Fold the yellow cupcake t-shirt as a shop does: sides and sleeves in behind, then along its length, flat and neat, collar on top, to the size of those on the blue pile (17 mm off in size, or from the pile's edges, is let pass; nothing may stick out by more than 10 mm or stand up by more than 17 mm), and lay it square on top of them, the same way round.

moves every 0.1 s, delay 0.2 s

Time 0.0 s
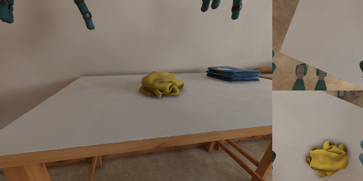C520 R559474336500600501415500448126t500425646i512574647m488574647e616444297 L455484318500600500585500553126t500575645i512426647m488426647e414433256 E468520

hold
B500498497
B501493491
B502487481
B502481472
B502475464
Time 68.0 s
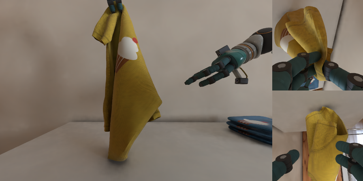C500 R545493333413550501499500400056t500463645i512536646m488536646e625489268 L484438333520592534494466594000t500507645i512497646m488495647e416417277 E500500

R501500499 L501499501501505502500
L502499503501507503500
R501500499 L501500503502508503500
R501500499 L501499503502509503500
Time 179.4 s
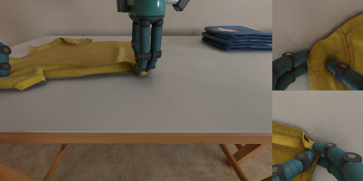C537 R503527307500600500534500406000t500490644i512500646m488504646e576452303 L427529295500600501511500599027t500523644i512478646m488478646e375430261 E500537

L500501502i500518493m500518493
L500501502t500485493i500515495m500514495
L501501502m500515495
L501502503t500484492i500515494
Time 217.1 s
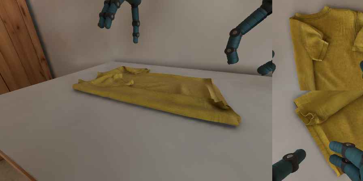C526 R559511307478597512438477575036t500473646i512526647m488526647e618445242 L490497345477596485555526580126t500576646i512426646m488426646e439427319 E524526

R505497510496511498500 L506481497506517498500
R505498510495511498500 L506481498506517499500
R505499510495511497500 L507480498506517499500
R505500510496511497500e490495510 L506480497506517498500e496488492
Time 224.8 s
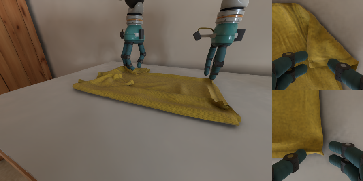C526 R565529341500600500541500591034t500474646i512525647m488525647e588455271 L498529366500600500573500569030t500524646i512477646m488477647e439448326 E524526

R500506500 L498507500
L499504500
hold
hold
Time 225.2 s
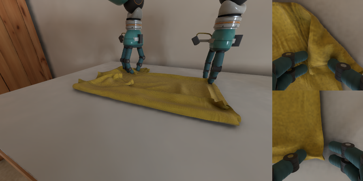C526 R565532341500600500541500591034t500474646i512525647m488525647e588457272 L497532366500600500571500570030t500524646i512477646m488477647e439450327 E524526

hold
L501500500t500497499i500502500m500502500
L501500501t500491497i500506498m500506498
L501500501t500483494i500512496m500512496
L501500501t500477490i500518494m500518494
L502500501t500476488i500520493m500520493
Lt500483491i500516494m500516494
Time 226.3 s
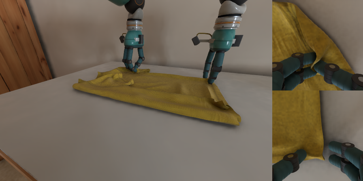C526 R565532341500600500541500591034t500474646i512525647m488525647e588457272 L498532367500600500571500570000t500503638i512492643m488492643e440450327 E524526

L501500501t500484491
L501500501t500483490i500517492m500517492
Li500517492
Li500518492
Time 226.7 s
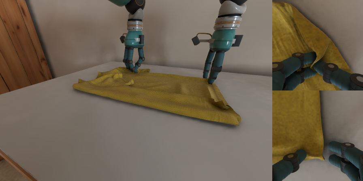C526 R565532341500600500541500591034t500474646i512525647m488525647e588457272 L499532367500600500572500570000t500503640i512492644m488493644e440451327 E524526

Lm500517492
Lt500482489
Li500518491m500517491
Lt500481489m500517491
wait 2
Li500519491m500518491
Lt500481488
hold
Li500520490
Lm500519490
R500501500
R500503500
R500503500
R500503500
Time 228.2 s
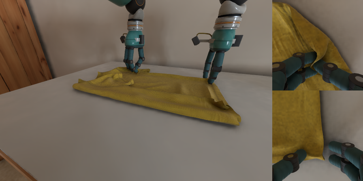C526 R565532341500600500541500591034t500474646i512525647m488525647e588457272 L499532368500600500571500570000t500503641i512492645m488494645e440451327 E524526

R500503500
R500504500
hold
Rt500499500
hold
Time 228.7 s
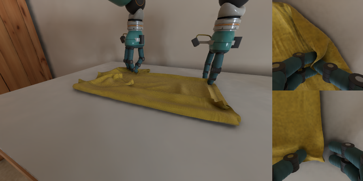C526 R565533341500600500541500591034t500474645i512525647m488525647e588458272 L499532368500600500571500570000t500503641i512492645m488494645e440451327 E524526

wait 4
R500503499t500501500i500498499m500498499
R499504498t500505499i500495499m500495499
R499503498t500513496i500489497m500489497
R500503498t500522492i500482494m500482494
R500503498t500501502i500497501m500497501
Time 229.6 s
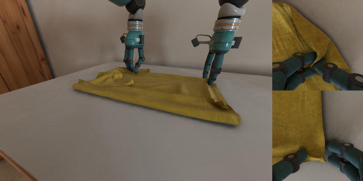C526 R564533341500600500541500591028t500477644i512522646m488522646e588458272 L499532368500600500572500570000t500503641i512492645m488494645e440451327 E524526

R499501498t500493503i500504502m500504502
R499501498t500502501i500497501m500497501
R499503498t500517492i500485494m500485494
R499504498t500525487i500478491m500478491
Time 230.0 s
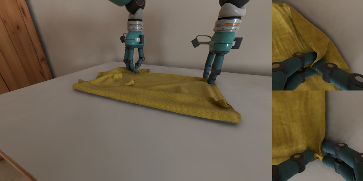C526 R564533340500600500541499591014t500484643i512515645m488515645e589457271 L499532368500600500572500570000t500503641i512492645m488494645e440451327 E524526

R499502498t500521489i500482492m500482492
R499501497i500484493
R499502497m500484493
R499503498i500483492m500483492
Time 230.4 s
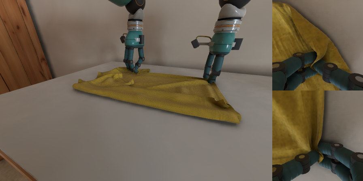C526 R564534339500600500541499591000t500494640i512507643m488508643e589457271 L499532368500600500571500570000t500503641i512492645m488494645e440451327 E524526

Rt500518490
Rm500482492
hold
hold
Ri500482492
hold
hold
Rt500519489i500482491m500481491
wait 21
R500502499 L500497500
R500500500 L500493500
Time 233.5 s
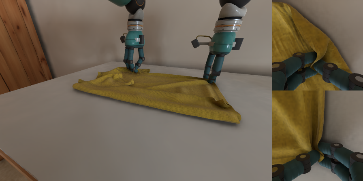C526 R564534339501600501541499591000t500495641i512508644m488508644e590457271 L499532368500600500571500570000t500503641i512492645m488494645e440451327 E524526

R500497500 L499489500
R500495500 L498488500
R500493500 L498488499
R500493500 L498488498
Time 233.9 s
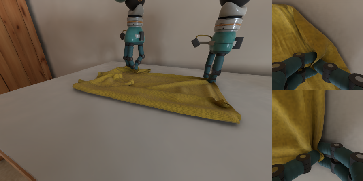C526 R564533339500600500541500591000t500495641i512507644m488508644e590457271 L498529368500600500571500570000t500503641i512492645m488494645e440449327 E524526

R500493500501500500500 L498487498501501500500
R500494499502500499500 L497488497502503500500
R499494498502500499500 L496488496502505499500
R498494497502500499500 L496488495503505499500
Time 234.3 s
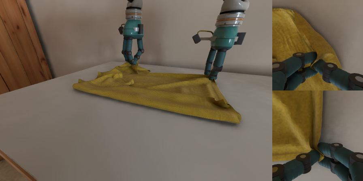C526 R564530339501600501541499591000t500495641i512507644m488508644e591455270 L497523367500600501572499569000t500503641i512493645m488494645e438447326 E524526

R498494497503500499500 L495489495503504499500
R499495496503500499500 L495491494503504499500
R499495495 L496491494502505499500
R498495495502500499500 L496492495502504499500
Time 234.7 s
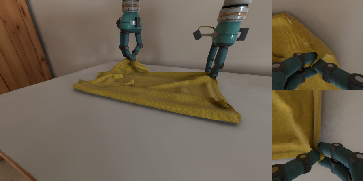C526 R563527337502600505541494591000t500495641i512508644m488508644e593452268 L495518365502600505577495564000t500503641i512493645m488494645e433443325 E524526

R498496496 L496494495502503500500
R498498497501500500500 L496495495502503500500
R499499498i500481491
hold
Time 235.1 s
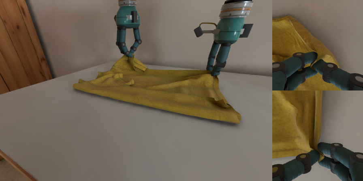C526 R562526336504600508541491591000t500495641i512508644m488508644e595450267 L494515362503600509580492559000t500503641i512493645m488494645e428441323 E524526

hold
hold
R500500500
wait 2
R500500499502500499500 L498500497501501500500
R499499497503500498500 L496499494502502499500
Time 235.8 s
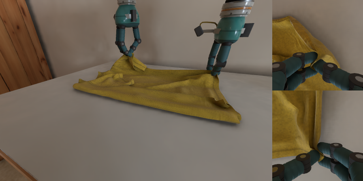C526 R562525335503600508541491591000t500495641i512507645m488508645e595449266 L494515362504600509581492558000t500503641i512493645m488494645e427441323 E524526

R498499496503500498500 L495499492503503499500e489494495
R498499496504500498500 L495499492503503499500
R498499495504501498500e503490495 L494499491503504499500
R498499494504501498500 L493500490504504499500
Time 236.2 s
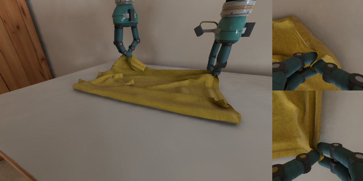C526 R562525334505599512540487591000t500495641i512507645m488508645e596448265 L492514360505599512582490556000t500503641i512493645m488494645e424439322 E524526

R498500494505500498500m500481490 L493500489504504499500
R498501494505500498500 L493500488504505499500
R498500493505500497500 L493499488504505499500
R497500493505500497500 L492500487504505498500
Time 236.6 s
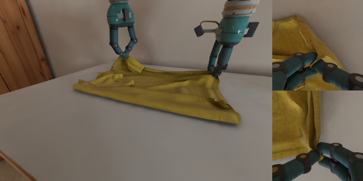C526 R561525332508598519541480589000t500495641i512507645m488508645e598445263 L489514356507598517585485550000t500503641i512493645m488494645e418438319 E524526

R497500493505500497500 L492502487504505498500
R497501493505500498500 L492504488504505497500
R497502493506500498500 L493506488503504497500
R497503493505500497500 L493508488503504497500
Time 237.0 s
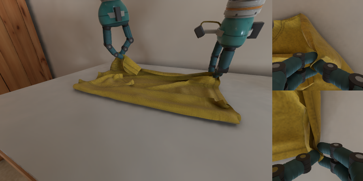C526 R560525329513596526540471587000t500495641i512507645m488508645e599442262 L486514350511597523588480542000t500503641i512493645m488494645e411438316 E524526

R497503493505500497500 L493510489503505497500
R496504493505500498500 L493511490503504497500
R497504494504500499500 L494511490503504497500
R497504495503500499500 L494510491502504498500
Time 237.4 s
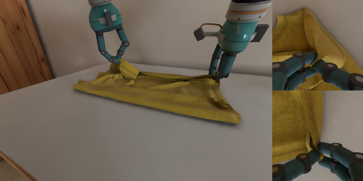C526 R559526326516593534538462584000t500495641i512507645m488508645e600441260 L483518345517595526590474535000t500503641i512493645m488494645e404440313 E524526

R498503495503500498500 L495510492502503498500
R498503496503500498500 L496508494502502498500
R499502497502500499500e497497501 L498505496
R500501499e497497501
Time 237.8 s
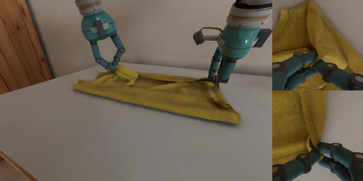C526 R557527324518590539537457582000t500495641i512507645m488508645e600441260 L481522341522593529591469529000t500503641i512493645m488494645e399442310 E524526

L500500500
hold
hold
hold
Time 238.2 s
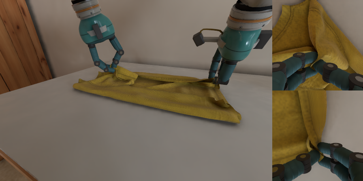C526 R557528324519589541537455581000t500495641i512507645m488508645e600440261 L480523340523593529591468528000t500503641i512493645m488494645e398442310 E524526

hold
R500501499501500499500 L500501499501501499500
R499501497503500499500 L499502497
R498501495504500499500 L498503495502501499500
R499501495504500498500 L498503495502501498500
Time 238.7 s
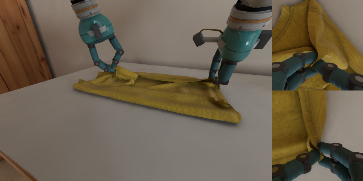C526 R557528323519589542537454581000t500495641i512507645m488508645e600440261 L480523340524592530591467527000t500503641i512493645m488494645e398443309 E524526

R498502495504500497500 L497504495502500498500
R497502495504500498500 L497504495502500498500
R498501495504500498500 L498503495502501498500
R499500495504500498500 L498503496502501498500e495497496
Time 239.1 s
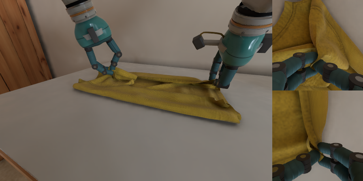C526 R556528321522585547535448578000t500495641i512507645m488508645e600440261 L479525338527591533590464525000t500503641i512493645m488494645e396443308 E524526

R498501496504500498500 L498503496502501498500e498499497
R498501497503500499500 L499502496
R499501499502500499500 L499502498501500499500
hold
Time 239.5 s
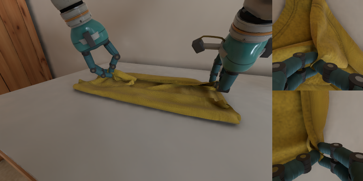C526 R555529319524582552534442575000t500495641i512507645m488508645e599441261 L479526336530589535589461523000t500503641i512493645m488494645e394444306 E524526

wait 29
R500499500t500516491i500484492m500484492 L499500500t500484491i500516492m500515492
Rt500503499i500496498m500496498 Lt500498498i500504497m500503497
R501498501t500488504i500509501m500509501 L498501499t500514504i500491501m500490501
R501498502t500484505i500513502m500512502 L498501499t500519505i500487502m500487502
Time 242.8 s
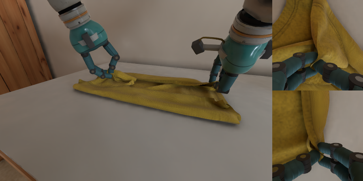C526 R555529319525581553533441574000t500495641i512507645m488508645e599442262 L478526336531588535589460523000t500503641i512493645m488494645e393444306 E524526

R501498502t500482505i500514502m500513502 L498500500t500521505i500486502m500486502
R501498502t500491502i500508501m500508501 L498500500t500510502i500492501m500492501
R501498502t500497500i500502500m500503500 L498500499t500503500i500497500m500497500
R500498502 L498501499t500499500
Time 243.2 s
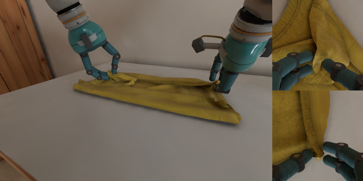C526 R556528320525581553533441574019t500481645i512518646m488518646e599441261 L478527335531588535589460523019t500519645i512482646m488483646e392444305 E524526

Rt500501500m500499500 L498501500i500501500
R501499501
hold
hold
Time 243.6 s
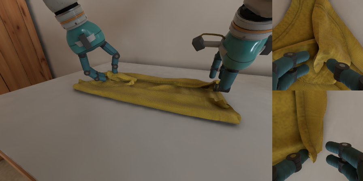C526 R556527321525581553533441574025t500478646i512520646m488521646e599441261 L477527335531588535589460523025t500522645i512479646m488480646e392444305 E524526

hold
R498496498t500496500i500504500m500504500 L498496498t500504500i500496500m500496500
R497493495 L497492496
R497490493 L496488495t500503500
R496489492 L495487495
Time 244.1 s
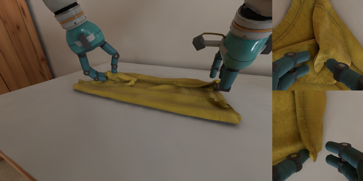C526 R556527320525581553533441574025t500478646i512521646m488520646e599440261 L476526335531588535589460523026t500522646i512480646m488479646e391444304 E524526

R496487493 L496486495
R496488493 L496487495
R497490493e500490496 L496489495
R497492494e499491497 L497490496
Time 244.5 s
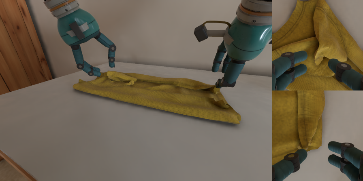C526 R554522317524581553533441574032t500475646i512524647m488524646e599437259 L475521333531588536589460523032t500525646i512476646m488476646e388443300 E524526

R498495497 L498494497
hold
R500500500
hold
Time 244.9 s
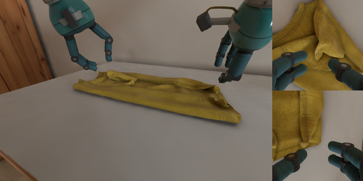C526 R553518315525581553533441574032t500475646i512524647m488524646e599434258 L473516331531588536589460523032t500525646i512476646m488476646e385443297 E524526

L500499501t500504500i500496500m500496500
L504489502t500513500i500487500m500488500
L508479503t500521500i500479500m500480500
L510472504t500520500i500480500m500480500
L511469505
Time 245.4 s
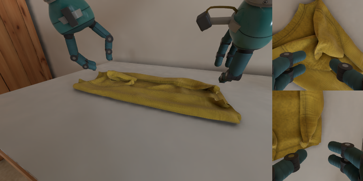C526 R553518315525581553533441574032t500475646i512524647m488524646e599434258 L474515331531588535589460523040t500529646i512472647m488472646e386442297 E524526

L512467505
L514466505
L515465505e513486507
L515465505500501501500t500504500i500496500m500496500
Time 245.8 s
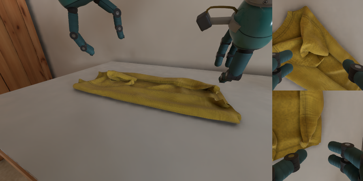C526 R553518315525581553533441574032t500475646i512524647m488524646e599434258 L479501333531588535589460523078t500548646i512453647m488453647e388439299 E524526

L516466506502505504500t500512500i500488500m500488500
L516468505504509506500t500519500i500481500m500481500
L517468505506512507500t500520501i500477500m500478500
L517469505507514509500
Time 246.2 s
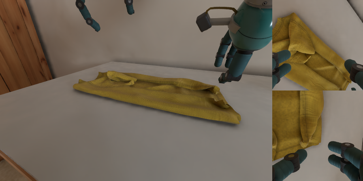C526 R553518315525581553533441574032t500475646i512524647m488524646e599434258 L485487336530589535590462520087t500553646i512449647m488448647e395434303 E524526

L517470505507514509500t500505500
L517472505506513509500t500504499m500498500e522482505
L516474504506513509500e521484504
L515476504506513508500e520487504
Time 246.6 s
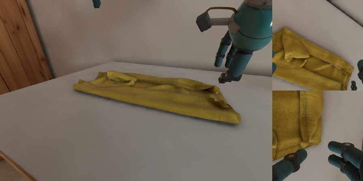C526 R553518315525581553533441574032t500475646i512524647m488524646e599434258 L493473338526589538596473498126t500572647i512426647m488427647e404428307 E524526

L514479503506512507500
L513481503506512507500
L512485503505511507500
L511487503505509506500
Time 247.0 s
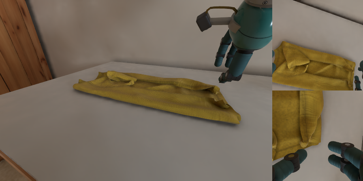C526 R553518315525581553533441574032t500475646i512524647m488524646e599434258 L499462340523588542596486477126t500576646i512426647m488426647e413422309 E524526

L510489502504508505500
L509491501503507505500
L505495501502504503500
hold
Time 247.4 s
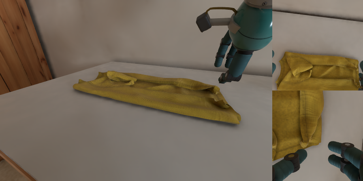C526 R553518315525581553533441574032t500475646i512524647m488524646e599434258 L504456341520587545593497462126t500576646i512426647m488426647e419419310 E524526

hold
hold
R508493500t500496500i500504500m500504500
R517485499t500488500i500512500m500512500
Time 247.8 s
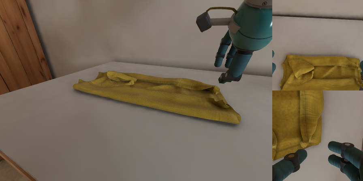C526 R553518315525581553533441574032t500475646i512524647m488524646e599434258 L505455341520587545591501459126t500576646i512426647m488426647e421418310 E524526

R522480499t500480500i500520500m500520500
R524479498t500475500i500525500m500525500
R527478498
R530477498t500489499e519489469
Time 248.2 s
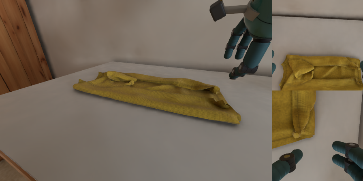C526 R559513315525581553533441574052t500465646i512534647m488534647e604431252 L505455341520587545591501459126t500576646i512426647m488426647e421418310 E524526

R533476498500500501500e519490466
R535475497m500502500e519492464
R537474497
R539476497t500498500i500503500m500503500
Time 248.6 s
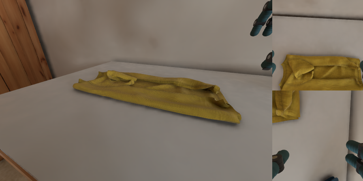C526 R572502314524581553534441574089t500446646i512552647m488552647e612427239 L505455341520587545591501459126t500576646i512426647m488426647e421418310 E524526

R541476496498499501500t500489500i500511500m500511500
R542477495497499504500t500481500i500515500m500516500
R543477495495499508500t500483500i500517500m500517500
R543478496492498510500i500512500m500512500
